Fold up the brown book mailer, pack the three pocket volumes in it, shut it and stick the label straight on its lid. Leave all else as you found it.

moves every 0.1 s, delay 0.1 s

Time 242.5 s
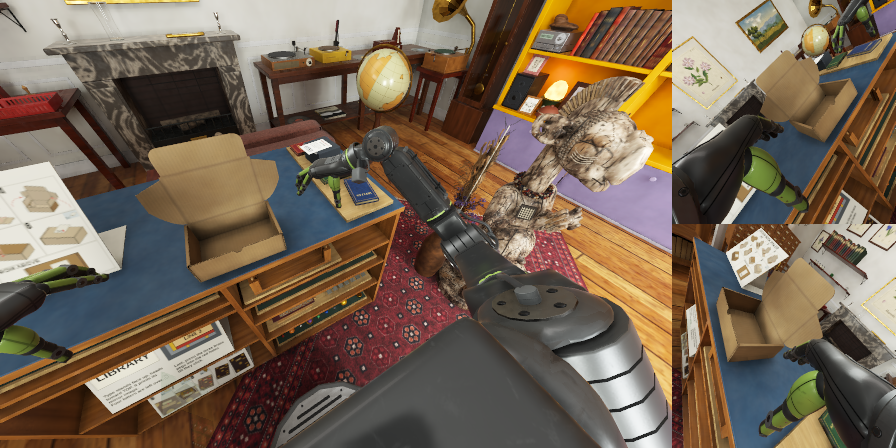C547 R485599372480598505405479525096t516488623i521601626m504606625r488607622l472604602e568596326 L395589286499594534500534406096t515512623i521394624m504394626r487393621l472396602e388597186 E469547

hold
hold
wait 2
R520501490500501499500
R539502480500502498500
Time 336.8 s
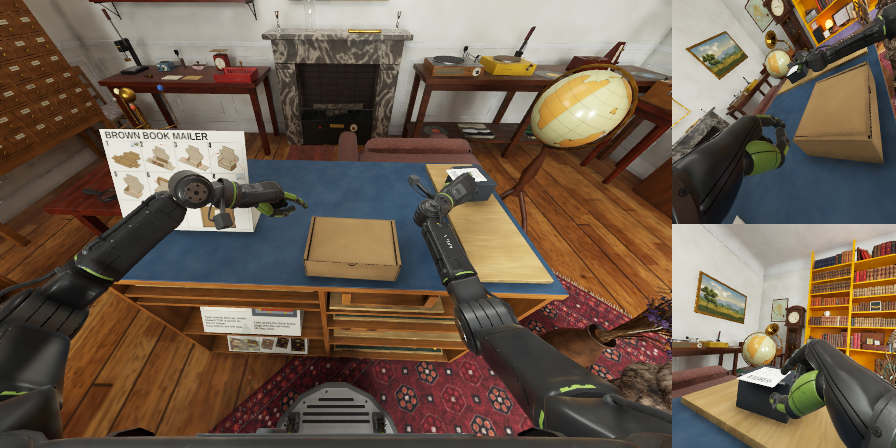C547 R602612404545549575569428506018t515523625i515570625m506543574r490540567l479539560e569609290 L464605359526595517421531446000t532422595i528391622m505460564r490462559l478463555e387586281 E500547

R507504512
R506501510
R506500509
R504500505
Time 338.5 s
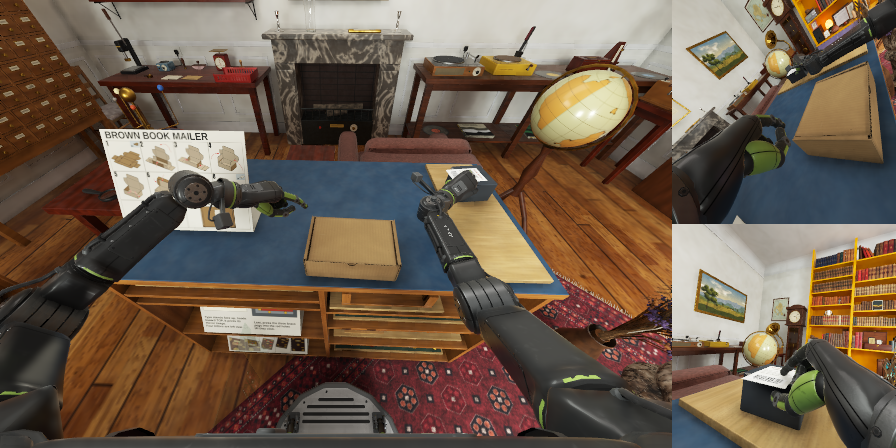C547 R606613410545549575569428506011t515528625i515567625m506543574r490540567l479539560e569603296 L464605359526595517421531446000t532422595i528391622m505460564r490462559l478463555e387586281 E500547

Rt500505500i500496500
Rt500505500i500495500
Rt500505500i501495500
Rt500505500i501495500
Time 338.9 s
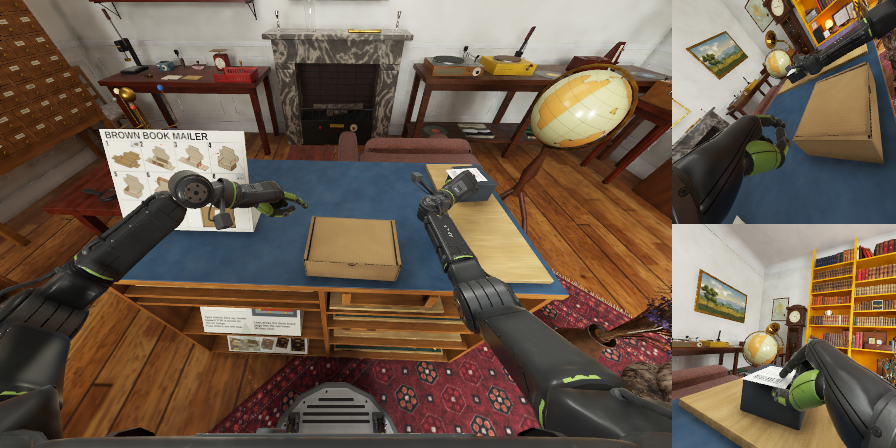C547 R606613410545549575569428506003t515534625i515562625m506543574r490540567l479539560e569603296 L464605359526595517421531446000t532422595i528391622m505460564r490462559l478463555e387586281 E500547

Rt500505500i501495500
Rt500505500i500499500
Rt500502499i500498499
Rt500505498i501493498m500500499r500500499l500500499
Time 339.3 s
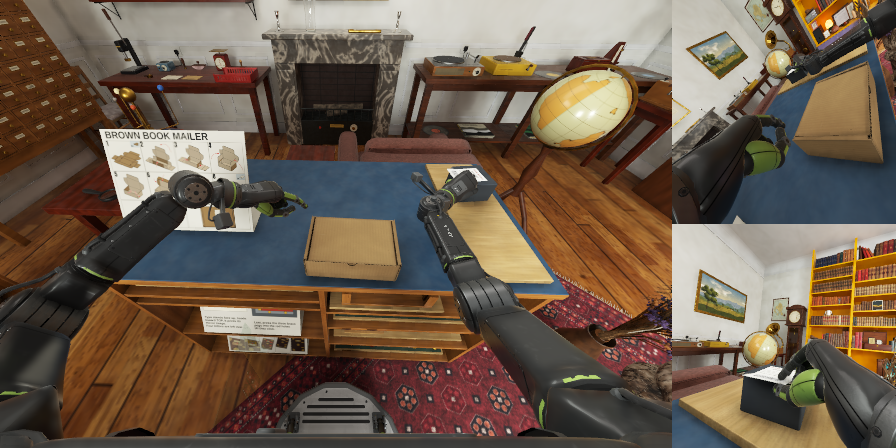C547 R606613410545549575569428506000t515539625i516559626m506543574r490540567l479539560e569603296 L464605359526595517421531446000t532422595i528391622m505460564r490462559l478463555e387586281 E500547

Rt500508496i501488496m500500497r500500497l500500497
Rt501509497i502487496l501500497
Rm500500497r500500497
R500502499t500506498i502488496m500500497r500500497l501501497
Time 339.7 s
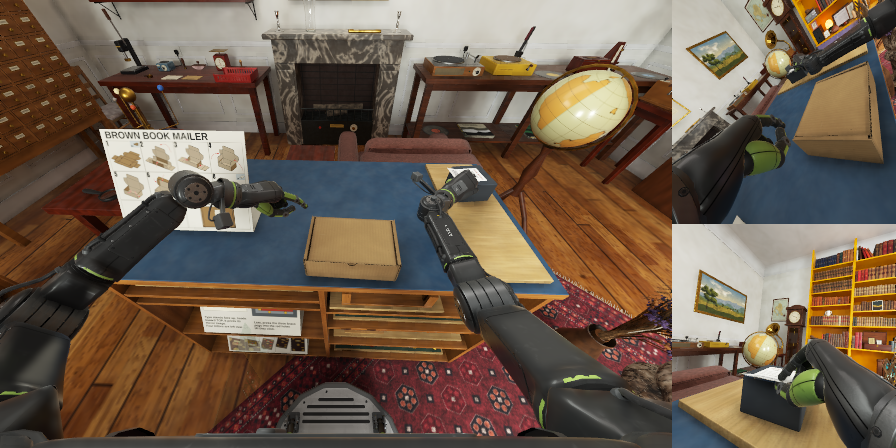C547 R606612410545549575569428506000t516543623i516557625m506544571r490540564l479539557e569603296 L464605359526595517421531446000t532422595i528391622m505460564r490462559l478463555e387586281 E500547

Rm500500497r500500497
Rm500500497r500500497l500500498
Rt500505498i502489496m500500497r500500497l500500498
R499498498m500500497l500500498
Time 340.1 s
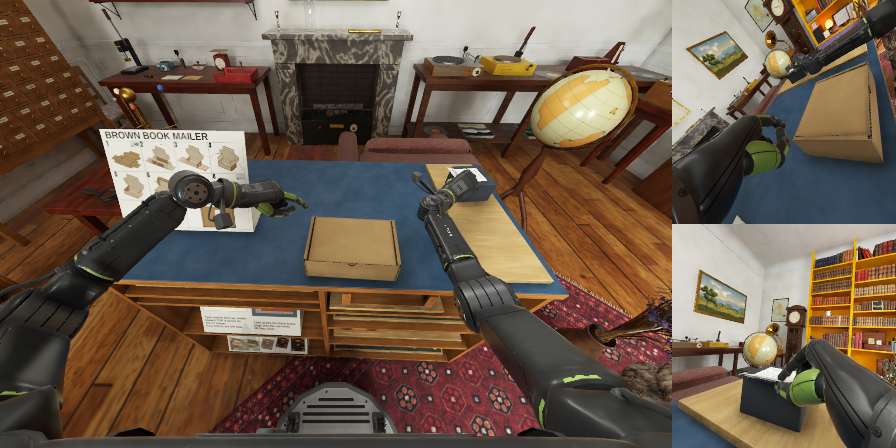C547 R606612410545549575569428506000t516543623i516557625m506544568r490540560l479540554e569603296 L464605359526595517421531446000t532422595i528391622m505460564r490462559l478463555e387586281 E500547

R498490497m500500497r500501497l500501498
R497481495t500506498i502489496m500500497l500501498
R496472494m500501498
R498467495t500504499i500496499m500501498r499501499l500501499
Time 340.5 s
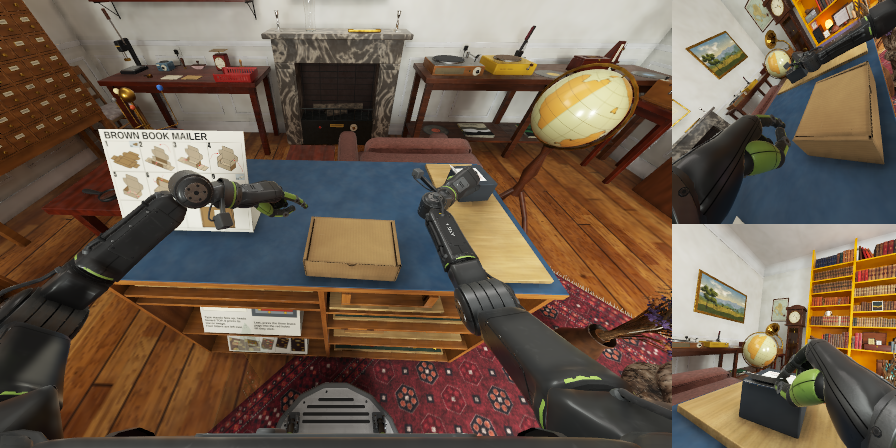C547 R605607409545550574569428506000t515543623i517554624m507544564r490541557l478541552e569605294 L464605359526595517421531446000t532422595i528391622m505460564r490462559l478463555e387586281 E500547

R499463498t500501500i499499500m500501500r499502500l500501500
R497463495501498499500m500500502r500501501l500500501
R491464490502495499500i500498499m500499503r500500502l501499502
R483474482502491498500
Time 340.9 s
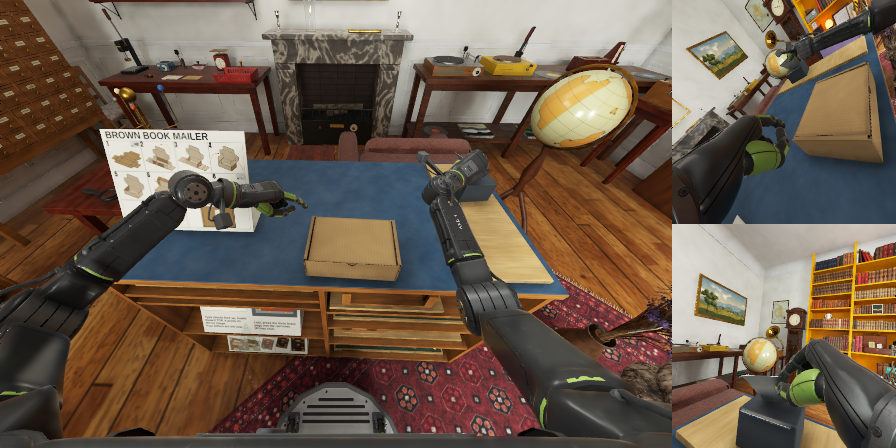C547 R603591407543549576569428507000t515542624i516554625m507545564r490542557l478541552e571605293 L464605359526595517421531446000t532422595i528391622m505460564r490462559l478463555e387586281 E500547

R475487474504486497500t501503499i501497499r500500501e514521473
R469499469504483496500m500500501l500500501e518525464
R467503468504481496500t501505499i501495499e518522463
R466504469505481497500t501505498i501494498m500501499r500500499l500500499e518518464
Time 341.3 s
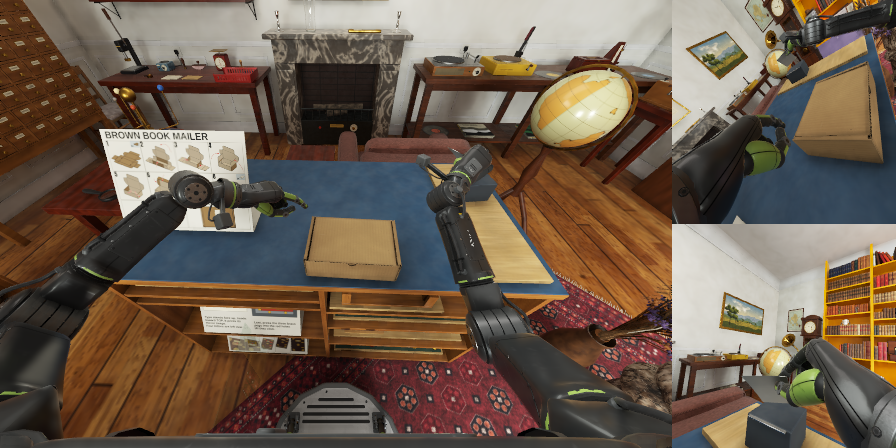C547 R591586397529544585563424518000t515542624i517554625m507544566r490542559l479541553e577615279 L464605359526595517421531446000t532422595i528391622m505460564r490462559l478463555e387586281 E500547

R467504469505481497500t501507498i501493497m500501498r500501498l500501498
R467505470504481496500t501508497i501492497m500501497
R467504470504481496500t501509497i501491497r500501498
R466504470505481497500
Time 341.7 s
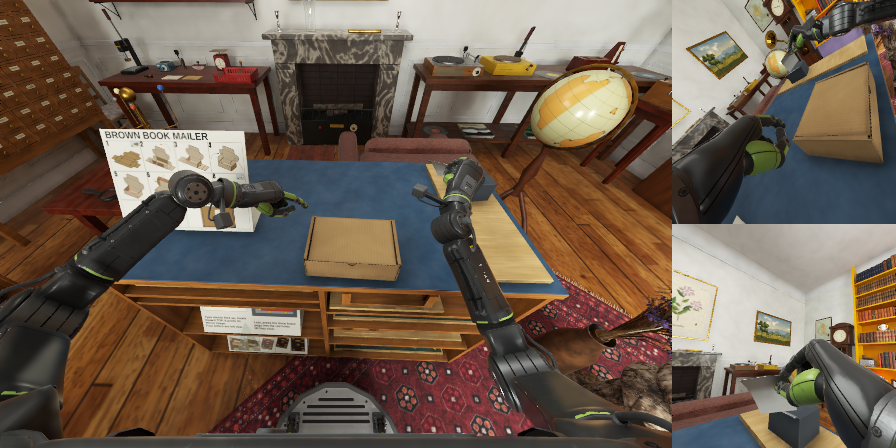C547 R576587385506538592552420529000t515543624i517554625m507545564r490543557l478542552e584620265 L464605359526595517421531446000t532422595i528391622m505460564r490462559l478463555e387586282 E500547

R466504470505481497500l500500499e518501472
R467504470504482496500e518498475
R468503470504482496500t502509497e515498477
R467503471504481497500e511499478
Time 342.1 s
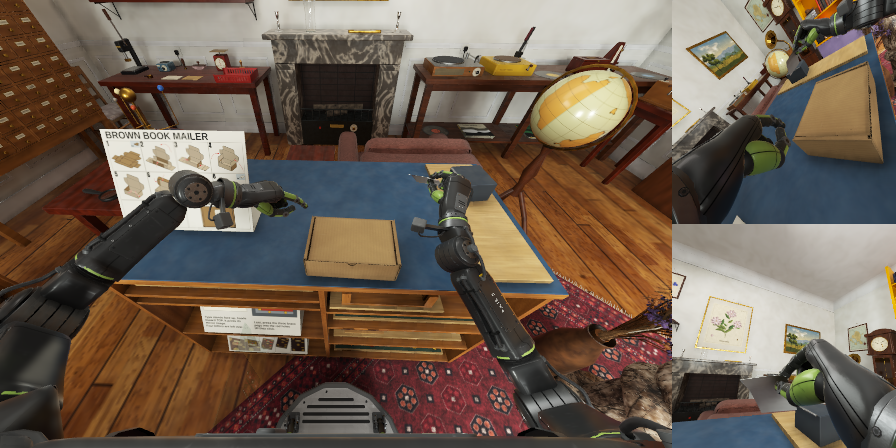C547 R560588372483532593538415537000t515542624i517553625m507545563r490543556l478542551e590621253 L464605359526595517421531446000t532422595i528391622m505460564r490462559l478463555e387586282 E500547

R467504471504481497500e508499480
R467503471505481496500e505500482
R467503471505481496500
R467503472504481497500
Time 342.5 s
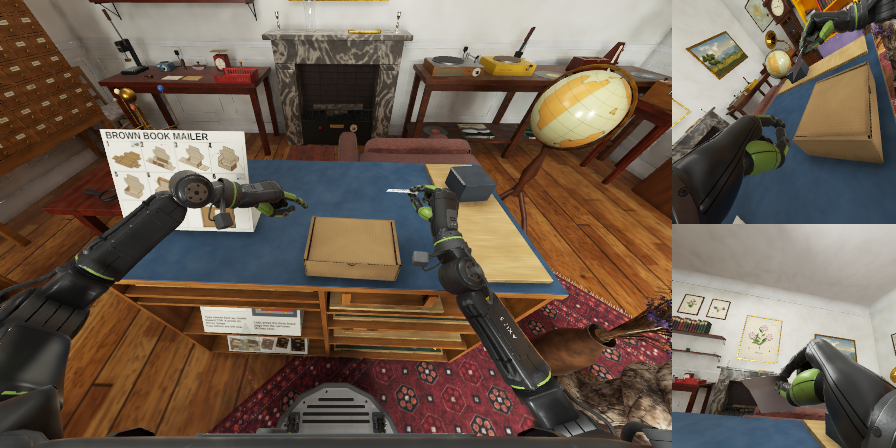C547 R545589360459529587523411540000t515543624i517553625m507545563r490543556l478542551e591622244 L464606359526595517421531446000t532422595i528391622m505460564r490462559l478463555e387586282 E500547

R467503472504481497500
R467503472504481497500
R466503471504482497500
R474503477503486497500
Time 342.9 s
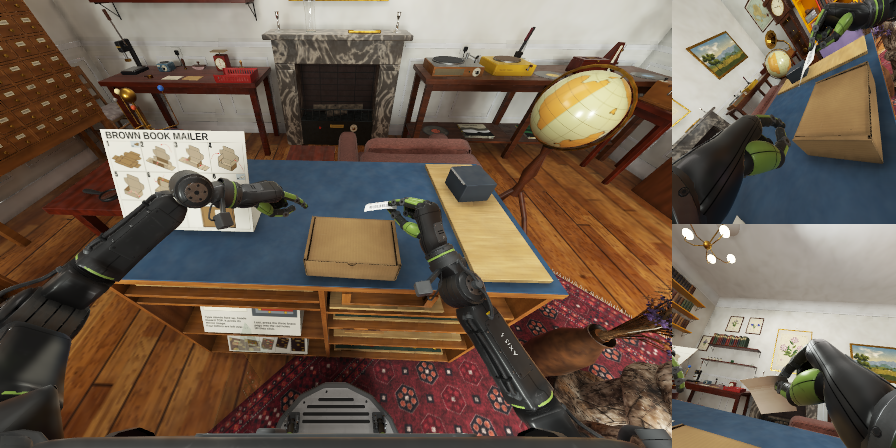C547 R529589348438527574507408539000t515543624i517553625m507545563r490543556l478542551e589624239 L464605359526595517421531446000t532422595i528391622m505460564r490462559l478463555e387586282 E500547

R488502489502493498500t502507498i501493497m500500499
Rt502506498i501494498
Rt501503499i500498499m500500501l501500501
Rm500499502r500499502l501499502
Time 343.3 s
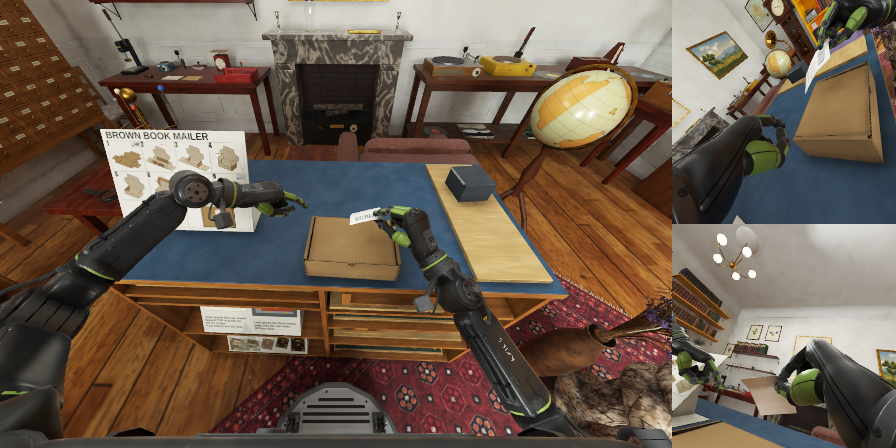C547 R524590343432527568501407537000t516542624i517554625m507545563r490543556l478542551e589624238 L464605359526595517421531446000t532422595i528391622m505460564r490462559l478463555e387586282 E500547

Ri500497499m500499503
R500502499500500502500r500499502l500499502 L503501498
R500507499500502507500 L515501495499502501500
R499514500501506513500 L529503491499503503500
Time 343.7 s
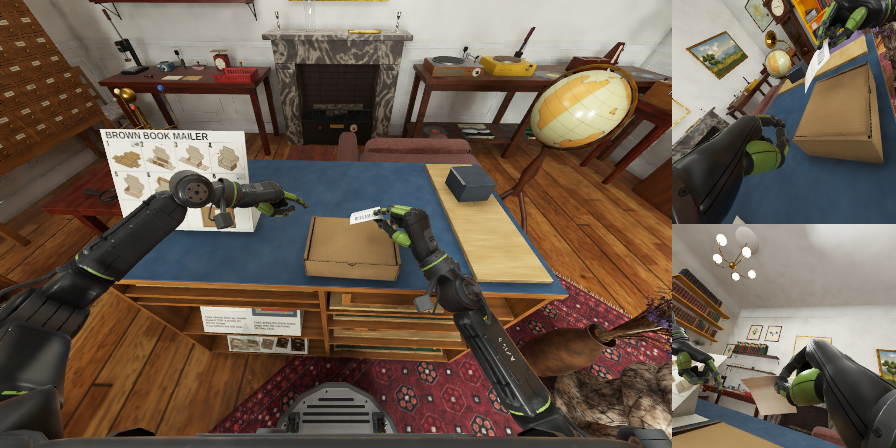C547 R524590343432525569503407537000t515542624i516554625m507544566r490542558l478540553e583626236 L465606359526595517421531446000t532422595i528391622m505460564r490462559l478463555e388586283 E500547

R499518500501508516500e416520474 L536503489499504503500
R499519499500507516500t502503499m500500501r500500501 L534502490499504503500
R499520498499505513500 L522501493
R499522497498504509500t501503499e470498488
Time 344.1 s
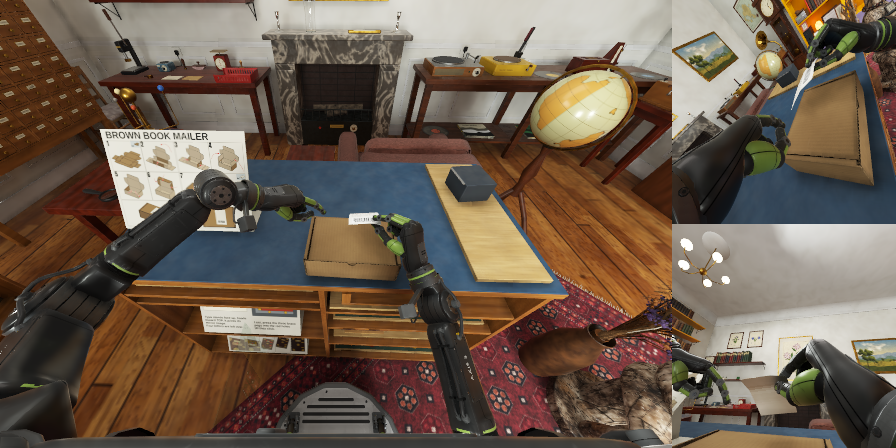C547 R523597344435510575527411536000t516542624i516554625m507544566r490542559l478540553e552631227 L479606355522597514417526451000t532422595i528391622m505460564r490462559l478463555e395588289 E500547

R500521495495503505500e496498489
R500518494492501502500e514499490
R501515494489500501500
R500513495486499501500
